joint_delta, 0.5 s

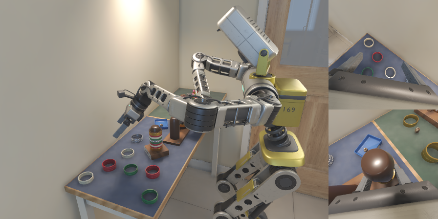R joints 102 10 -118 121 -120 95 144, 402 -82 50, 59 -33 -74, -49 -87 0, 58. L joints 106 49 -103 96 61 -71 -110, 600 279 185, 64 20 -74, 29 -96 0, 110. Torso joints 336. Base. Camera 190 1042 640, 24 -88 -41, -97 -25 -3

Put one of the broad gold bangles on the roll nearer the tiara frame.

R481488476487478487515518 L498500499500498501501500 T502 B500500500
